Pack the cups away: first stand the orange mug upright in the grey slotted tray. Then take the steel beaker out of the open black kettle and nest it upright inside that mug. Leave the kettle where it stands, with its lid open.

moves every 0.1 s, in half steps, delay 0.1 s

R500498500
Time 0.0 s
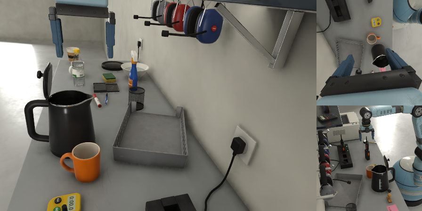C528 R463536365500600500405500470094e362487320

R498508500500496500500
R498524500498492498500
R494550502498482498500
R492576506496474496500
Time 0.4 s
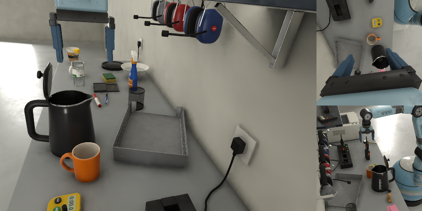C528 R463540366501600499406501466094e362486320

R490596506494468496500
R488604508494464496500
R488608508494462496500
R488610508494462494500
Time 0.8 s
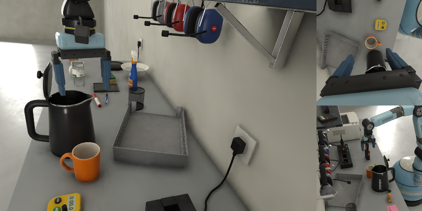C528 R460561367504600496417501444094e360486320

R490610508494462494500
R492606506494462494500
R496594504496468496500
R498574500498474496500
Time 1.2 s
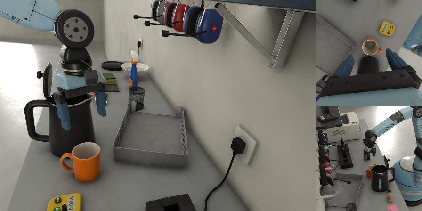C528 R458584369509599493436500424094e362487322

R500550498498482498500
R500530498498488498500
R500516500
R500508500500496498500
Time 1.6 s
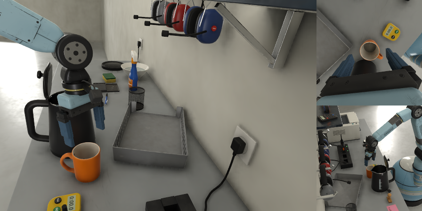C528 R458594369511599493445500416094e365488324

R500504500500498500500
hold
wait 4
R500496498
hold
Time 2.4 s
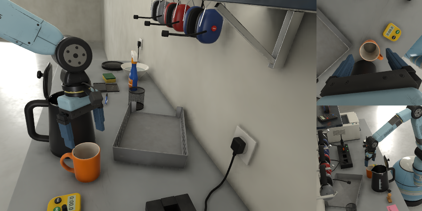C528 R458595369512599493446500416094e365488324

hold
hold
R500510500
R500526502
R500546502
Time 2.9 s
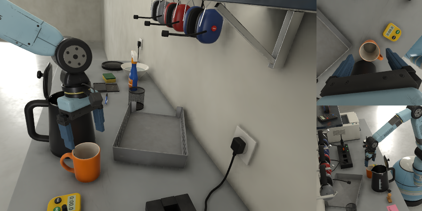C528 R458597369512599493446500416094e365488324

R498560502e528510509
R498564502e532512509
R500560500
R500554500
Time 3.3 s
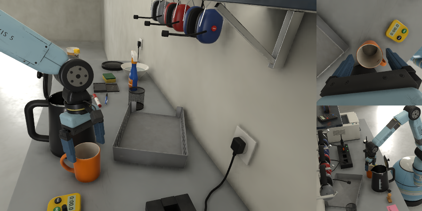C528 R458609369512599493446500416094e370490326

R500544500
R500530500
R500514500
R500504498
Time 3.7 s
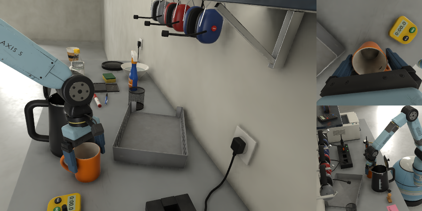C528 R458618370511599493446500416094e375492329

hold
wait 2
R500498500500500500460
R500498500500500500460
R500498500500500500460
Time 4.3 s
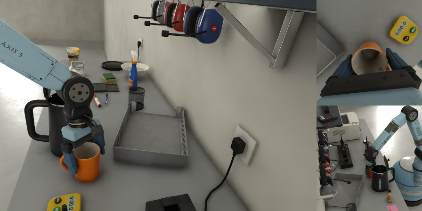C528 R458619369512599493446500416094e376492329

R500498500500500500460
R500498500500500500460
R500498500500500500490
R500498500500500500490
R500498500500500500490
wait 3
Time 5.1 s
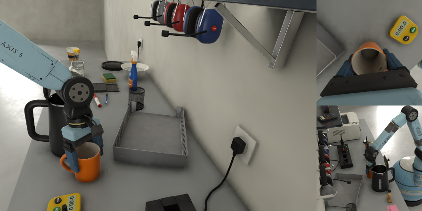C528 R458619369512599493446500416080e375492329

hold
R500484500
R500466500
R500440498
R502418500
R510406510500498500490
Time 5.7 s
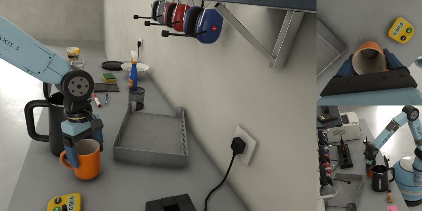C528 R458612370512599493446500416081e372491327

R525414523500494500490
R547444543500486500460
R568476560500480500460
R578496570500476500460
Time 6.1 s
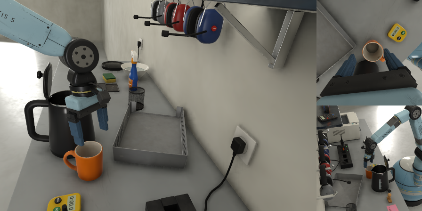C528 R463596374512599493450501413080e370490326

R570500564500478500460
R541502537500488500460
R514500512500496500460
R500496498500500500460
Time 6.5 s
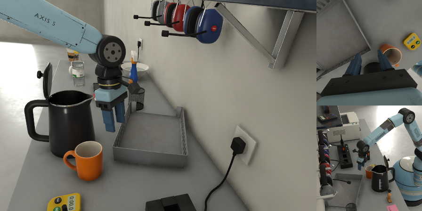C528 R476596387513599495463500407044e382496333

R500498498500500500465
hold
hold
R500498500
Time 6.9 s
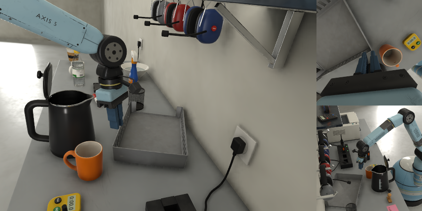C528 R477596387513599495463500407008e383496333

R500498500500500500540
R492498492500502500540
R479500481500504500540
R461502463500508500540
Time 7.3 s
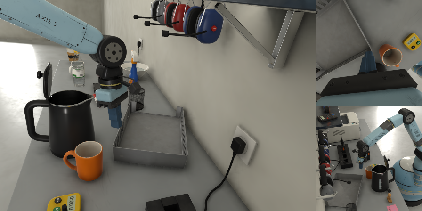C528 R476596386512599494463500407003e382496333

R444506448500512500540
R440506444500512500540
R449506453500510500540
R463504467500508500540
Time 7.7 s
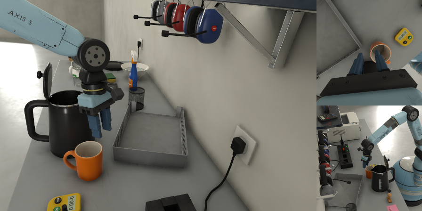C528 R466597377512599494456500410039e373491328

R475500479500504500540
R486500486500502500537
R492498492
hold
